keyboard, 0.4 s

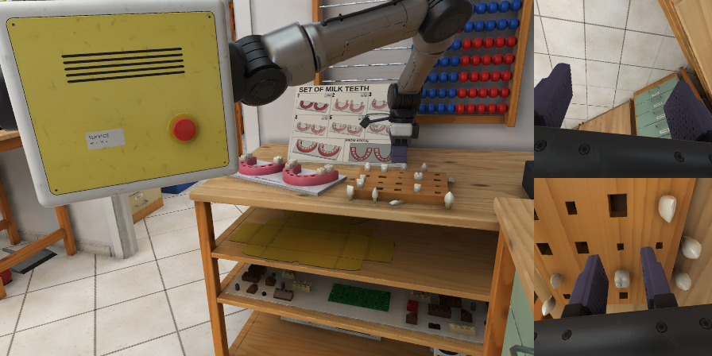R 360 325 1073, -4 100 1, 24 0 97, 36. L -403 55 1046, 0 100 0, 93 0 36, 94. Base. Camera 1196, -2 32 95, 100 6 0

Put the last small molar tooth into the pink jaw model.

R> d38 f22 s20 k1 e7 l2
